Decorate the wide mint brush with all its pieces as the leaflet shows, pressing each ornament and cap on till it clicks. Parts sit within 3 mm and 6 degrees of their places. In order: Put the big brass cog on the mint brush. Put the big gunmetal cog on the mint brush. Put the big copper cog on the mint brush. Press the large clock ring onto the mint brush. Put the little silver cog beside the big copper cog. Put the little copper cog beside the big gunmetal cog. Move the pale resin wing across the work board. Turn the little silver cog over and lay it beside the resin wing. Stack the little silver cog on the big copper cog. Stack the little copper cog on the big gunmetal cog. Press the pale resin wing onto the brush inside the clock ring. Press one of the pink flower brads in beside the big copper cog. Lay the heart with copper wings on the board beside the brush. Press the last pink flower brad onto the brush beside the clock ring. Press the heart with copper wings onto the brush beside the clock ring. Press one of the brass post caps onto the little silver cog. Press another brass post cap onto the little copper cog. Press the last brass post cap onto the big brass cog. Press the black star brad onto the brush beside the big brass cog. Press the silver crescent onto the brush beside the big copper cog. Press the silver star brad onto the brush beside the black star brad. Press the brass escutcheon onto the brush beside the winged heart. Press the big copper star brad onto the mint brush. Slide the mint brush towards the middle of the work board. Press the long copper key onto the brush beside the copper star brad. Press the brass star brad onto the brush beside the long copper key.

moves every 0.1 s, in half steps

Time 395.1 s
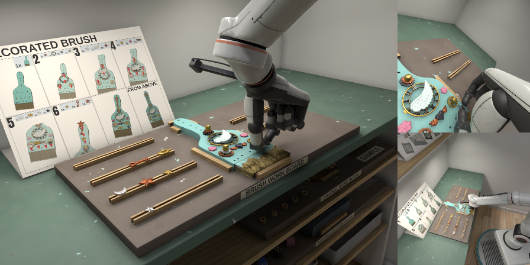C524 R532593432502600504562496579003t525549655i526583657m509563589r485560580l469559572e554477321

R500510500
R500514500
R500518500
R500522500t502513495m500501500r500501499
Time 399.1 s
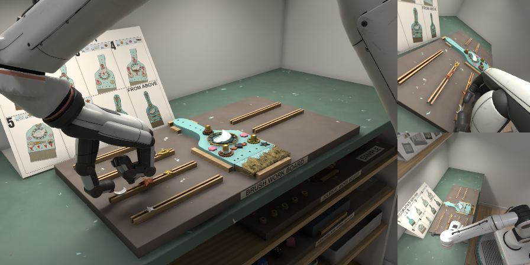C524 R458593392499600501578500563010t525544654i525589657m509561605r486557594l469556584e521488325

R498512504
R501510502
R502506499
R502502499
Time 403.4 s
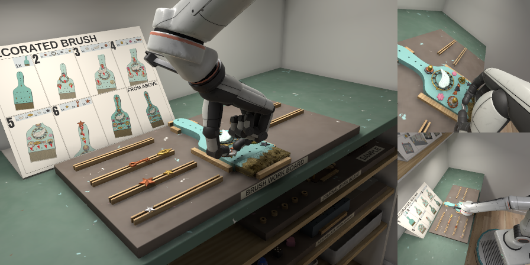C524 R512590416499600500579501562006t524547655i526585657m509564589r486561579l469560572e549478322

hold
Rt502513495i502488494
Rt502509496i501492496
R502498499t501507497i500494497
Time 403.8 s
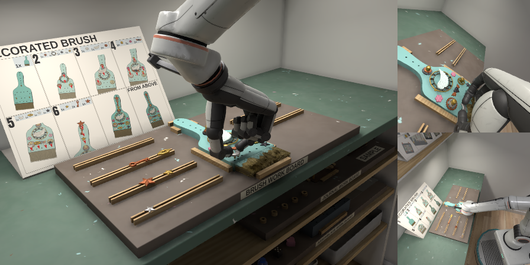C524 R513591417499600500579500561006t524547655i526585657m509564589r486561579l469560572e548478322

R502500499
R502500499500502500500
R502502499
R502504499
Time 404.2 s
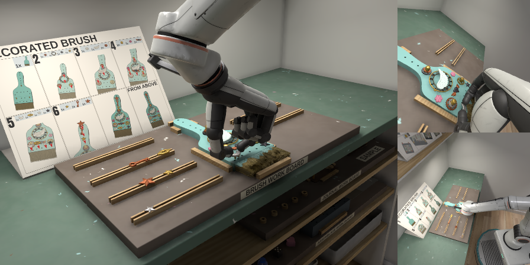C524 R513591417499600501579500561006t524547655i525585657m509564589r486561579l469560572e548478322

R502506499
R500506500
R500506500
R502508499
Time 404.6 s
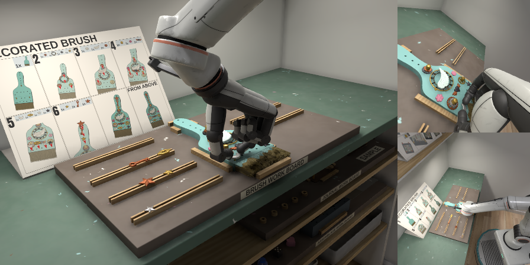C524 R513592417499600501579500561006t524547655i525585657m509564589r486561579l469560572e548478323

Rt501508497i501493497
Rt501507497
Rt501509497i501492497
Rt501508497i501493497
Rt501509496i501492496
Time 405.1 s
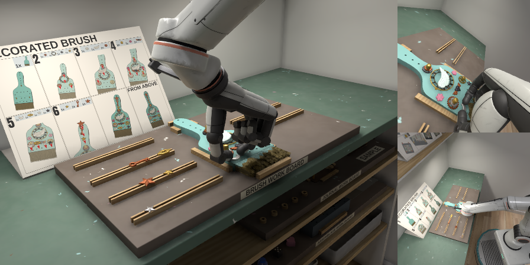C524 R513593417499600501579500561006t524547655i525584657m509564589r486561579l469560572e548479323

R502504499t502512495i502490495
R502510499t502513494i502489494
R502514499t502514494i502488494
R502516499t502515494i502487494
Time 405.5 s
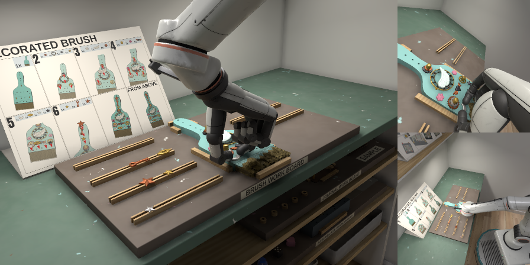C524 R513594417499600501580500561006t524546654i525584656m509564589r486561579l469560572e547479323

R502520499
R502522499
hold
hold
R502510499t501511496i502490496
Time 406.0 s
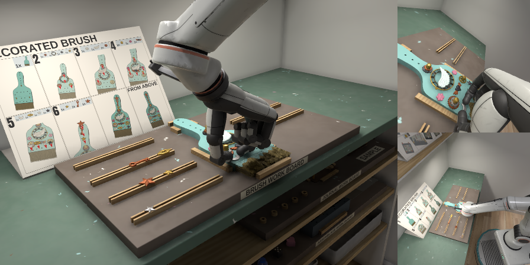C524 R513594417499600501580500561007t524546654i525584656m509564589r486561579l469560572e547479323

R502498499t500504499i500496499
R502496499t500499500i500501500
R502494499t500498500
R502486499i500502499
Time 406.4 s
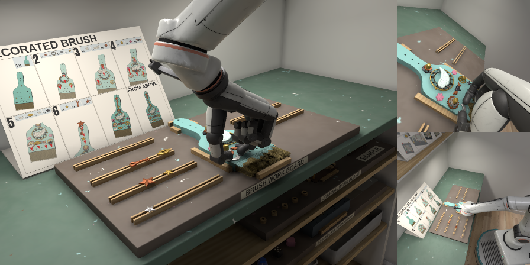C524 R513593417500600500579500561008t524545655i525585656m509564589r486561579l469560572e548479323

R499480498500498500500i500503500m500499504r500499502l500499502
R492480491500484500500t500500499m500498509r500495505l501496504
R483484482500470500500i499502501m500497511r500499507l500498506
R474488472501462502500t500501500m500499510r500499505l501497505
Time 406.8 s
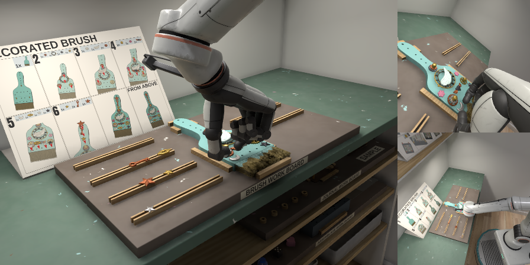C524 R511590414500600500570500572008t524545654i525588656m509561599r486558585l469557577e551477319

R465492466501462502500t500503501i500499501m499500508r500500510l501499509
R462494463500462500500t500504499i500497499m499501504r500499507l501499506
R462494463500462500500t500502500i500498500m500501503r500499506l501500505
R465496463501462502500t501503498i501496498m500501500r500500501l501500500
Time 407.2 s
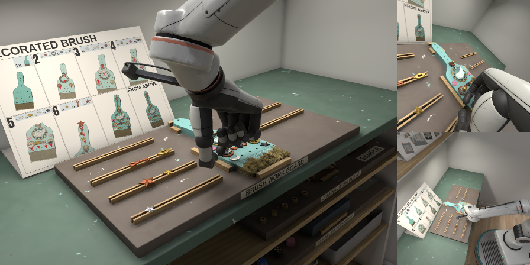C524 R502588406500600501546499589005t524548654i525586656m509561605r486557594l470555584e556476311

R465496463501464502500t500499501i500499501m500501501r500500501l500500501
R462498463499464503500
R462498463499462503500m500500501
R465498463498462501500
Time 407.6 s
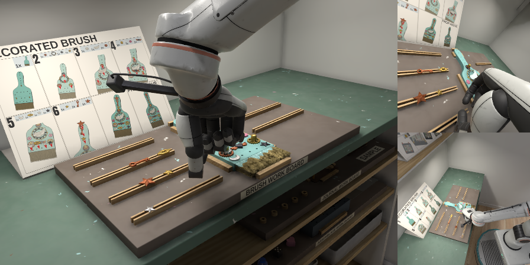C524 R494588398500600502519499598005t524547655i525586657m509562605r486557594l469555585e562476306

R464498462500462500500i500500499
R464498464501462502500
R464500464499462503500
R462500463499462503500
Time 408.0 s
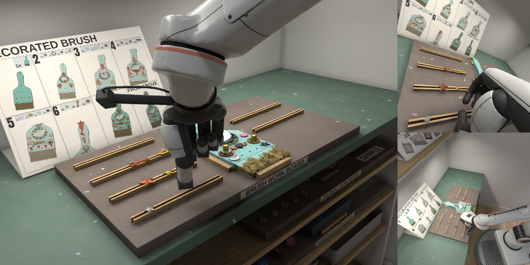C524 R487588391500600502494498600006t524547655i525586656m509562605r486557594l469555585e567476302

R464502464498464501500
R462502463498462501500
R465502466499462503500
R470502470499462503500
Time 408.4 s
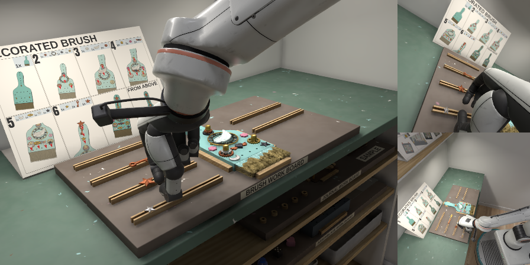C524 R478589383499600503462497593006t524547655i525586656m509562605r486557594l469555585e570476300

R476504475499464503500
R484506484498472501500
R489506491498482501500
R495504496
